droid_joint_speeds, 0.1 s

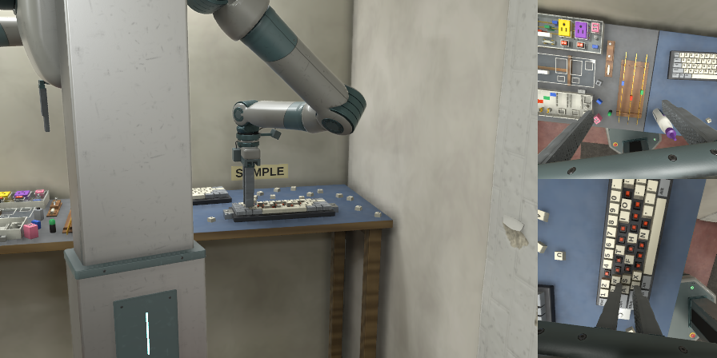R joints -12 49 -8 111 45 -87 126, 368 -464 847, 0 0 -100, -97 26 0, 21. L joints 77 14 -87 96 77 -91 81, 569 -18 1073, 0 0 -100, 0 -100 0, 128. Torso joints 915. Base. Camera -1197 267 1334, 87 -44 -24, -45 -89 0

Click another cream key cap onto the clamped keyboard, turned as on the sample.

[-0.01, -0.05, -0.04, -0.08, -0.06, 0.07, -0.04, 0.84, 0.00, 0.00, 0.00, -0.01, 0.00, 0.00, -0.01, 0.00, 0.000, 0.000, 0.000, 0.00]
